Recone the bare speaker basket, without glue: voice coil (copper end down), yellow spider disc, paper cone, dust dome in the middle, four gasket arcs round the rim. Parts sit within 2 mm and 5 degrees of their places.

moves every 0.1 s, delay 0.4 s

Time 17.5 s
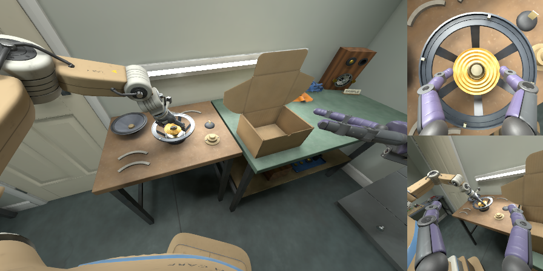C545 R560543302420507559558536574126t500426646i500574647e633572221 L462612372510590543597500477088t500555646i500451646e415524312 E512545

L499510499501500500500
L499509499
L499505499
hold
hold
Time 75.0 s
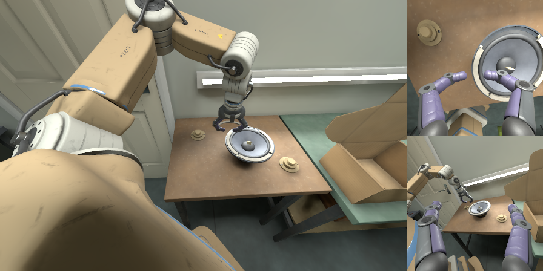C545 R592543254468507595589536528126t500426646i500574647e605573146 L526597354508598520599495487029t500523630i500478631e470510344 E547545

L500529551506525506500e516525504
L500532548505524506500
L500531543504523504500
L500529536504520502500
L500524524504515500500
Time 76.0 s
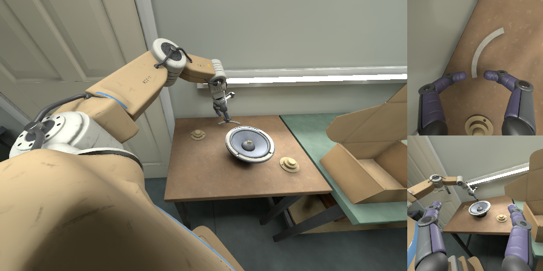C545 R591543254468507595589536527126t500426646i500574647e605572145 L527621403523594525554509416029t500523630i500478631e473533349 E547545

hold
hold
L499498498
hold
hold
hold
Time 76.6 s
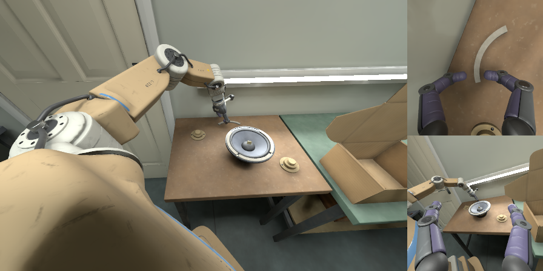C545 R591543254468507595589536527126t500426646i500574647e605573145 L527624404525593526550510414029t500523630i500478631e473535349 E547545

L498503499t500493500i500505500
L497508499
L497512499500501500500i500505500
L498512499i500505500
L498510499t500498500i500505500
L498507499i500505500
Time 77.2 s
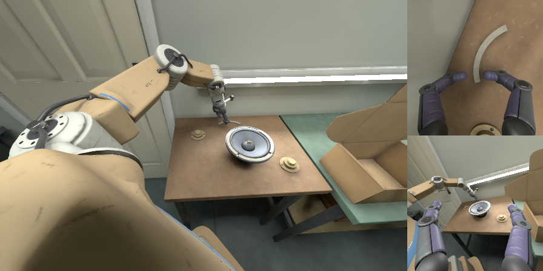C545 R591543254468507595589536527126t500426646i500574647e605573146 L527625404525593526550510414024t500520630i500479631e473535349 E547545

L499504499t500497500i500505500
Lt500496500i500505500
Lt500496500i500505500
Lt500501499i500501499
Lt500499498i500504497
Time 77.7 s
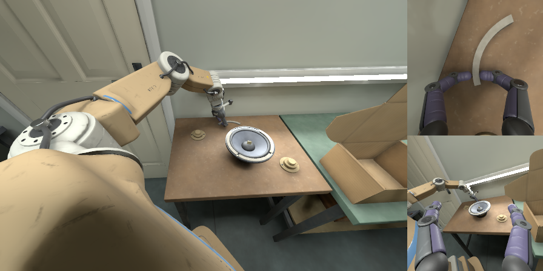C545 R591543254468507595589536527126t500426646i500574647e605573146 L526630404525594525549510414012t500515630i500487631e474539349 E547545

Lt500498497i500505496
Li500504498
L499498499t500496498i500505498
hold
Lt500495498i500507497
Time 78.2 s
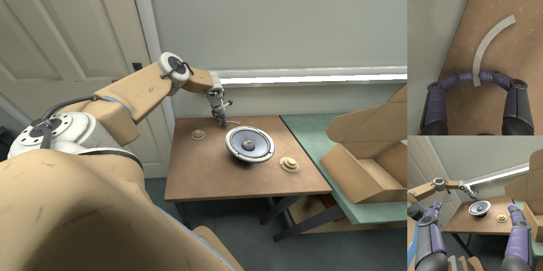C545 R592543254468507595589536527126t500426646i500574647e605573146 L526631404525593525549510414007t500514630i500490630e474539349 E547545

L499497499i500508496
L499491499
L499483498
L501474492
L504466483500500499500t500496498i500506498
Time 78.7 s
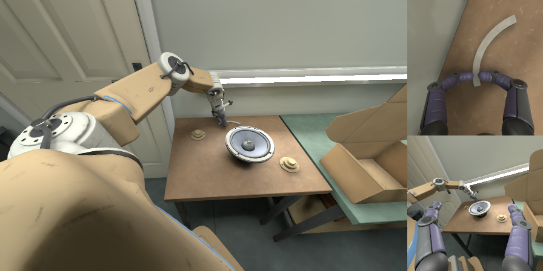C545 R591543254468507595589536527126t500426646i500574647e605573146 L526630404525594525549510414007t500513630i500490630e474539349 E547545

L508461470500499499500i500505498
L511461459501499499500i500506497
L513464451499499499500t500495497i500507496
L514470448496499499500
L513479450494499498500i500508495
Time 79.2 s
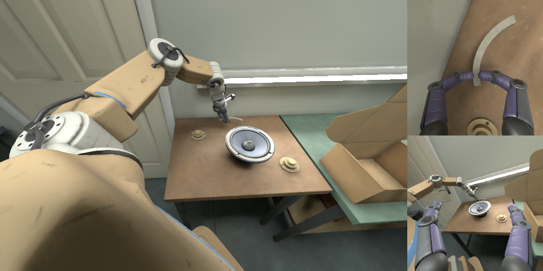C545 R591543254468507595589535527126t500426646i500574647e605573145 L528619400526593526549510414007t500513630i500490631e470532349 E547545

L512488454492500498500
L508499467494500498500t500494497
L505506479496500499500
L501507491t500496498i500506497
L500502496t500497498i500504498
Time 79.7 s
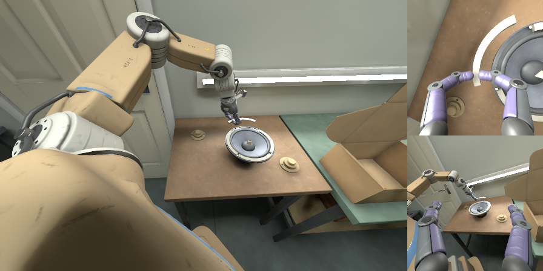C545 R592543254468507595589536528126t500426646i500574647e605573146 L535604375528593523551505414007t500513630i500490631e465519348 E547545

hold
hold
L500500499502499501500
L500502499504499502500
L500503498505499503500
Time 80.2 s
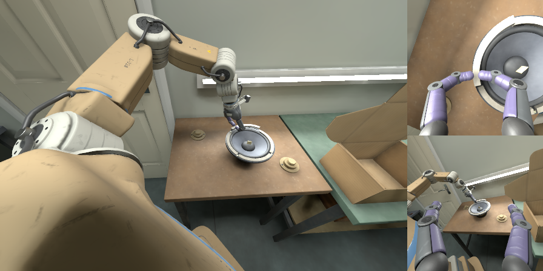C545 R592543254468507595589536527126t500426646i500574647e605573146 L537606368529594518551500414007t500513631i500490631e466519348 E547545

L499503498504498503500
L499503498503499502500e508506500
L499503499
L499502500
hold
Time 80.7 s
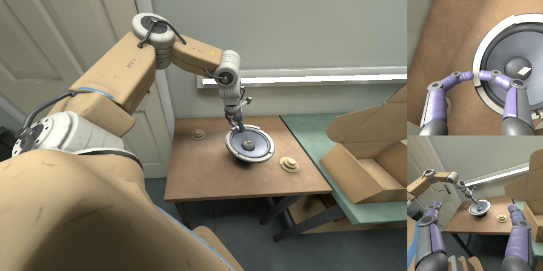C545 R592543254468507595589536527126t500426646i500574647e605573146 L537607367526594523552506415007t500513630i500490631e469519347 E547545

hold
L499497499t500498499i500503499
L499496499t500499500i500501500
Lt500501500i500499500
Lt500504500i500497500
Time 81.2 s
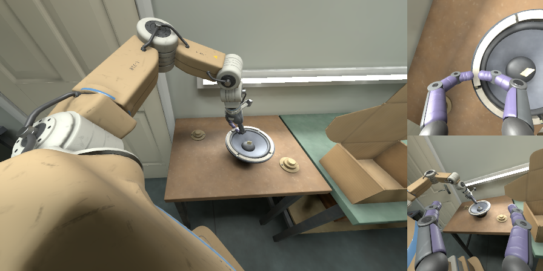C545 R592543254468507595589536527126t500426646i500574647e605573146 L537609367525594525553509415007t500513630i500490631e470521347 E547545

Lt500505500i500496500
Lt500502500i500495500
hold
hold
L498490500t500510501i500489500
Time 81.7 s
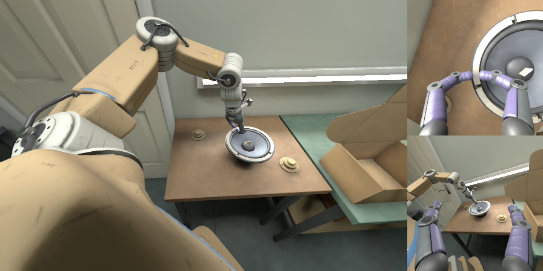C545 R592543254468507595589536527126t500426646i500574647e605573146 L537609367525594525553509415010t500515630i500489631e470521347 E547545

L497479499t500515501i500485499
L493466493
L487460486
L479456479500499501500
L473455473
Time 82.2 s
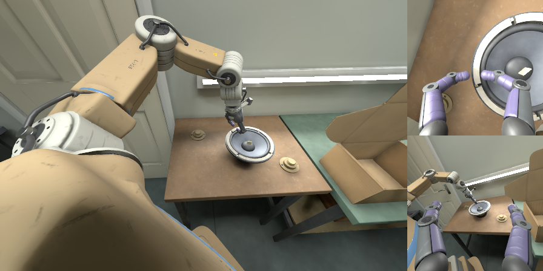C545 R592543254468507595589536527126t500426646i500574647e605573146 L537606367525594525553509415024t500521631i500480631e470520347 E547545

L471461471499500501500t500500499
L472469472498500502500e479476489
L478481478e486481490
L484490484e491489494
L491496491
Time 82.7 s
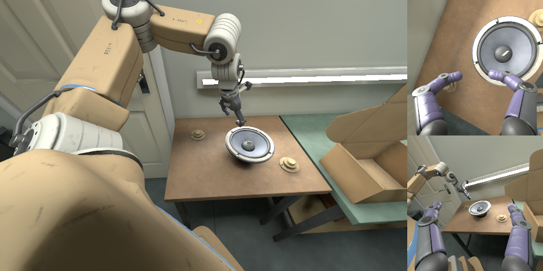C545 R592543254468507594589536528126t500426646i500574647e605573146 L528586358525594525553509416045t500532631i500470630e460509345 E547545

L496498497499500501500
hold
hold
hold
hold
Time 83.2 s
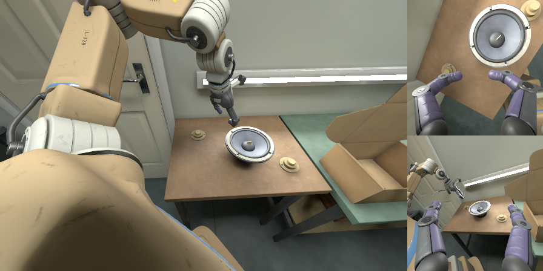C545 R592543254468507595589536527126t500426646i500574647e605573146 L520579349523594524553508416045t500531631i500470630e452502342 E547545

hold
hold
hold
hold
hold
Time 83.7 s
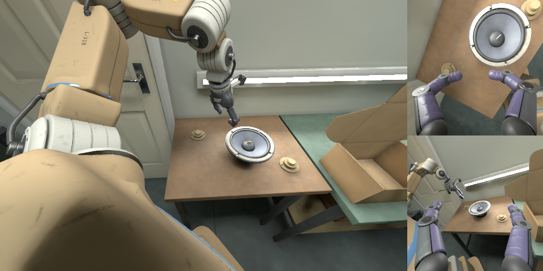C545 R592543254468507595589536527126t500426646i500574647e605573146 L520579349523595523553508416045t500531631i500470630e453502342 E547545

hold
hold
hold
hold
hold
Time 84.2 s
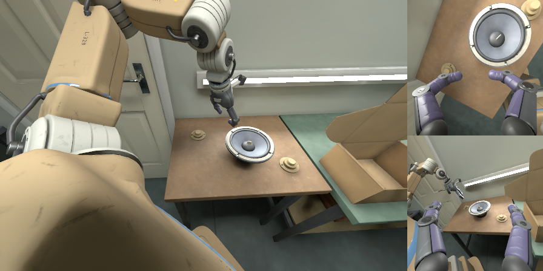C545 R592543254468507595589536527126t500426646i500574647e605573146 L520579349523595523553508416045t500531631i500470630e453502342 E547545

done
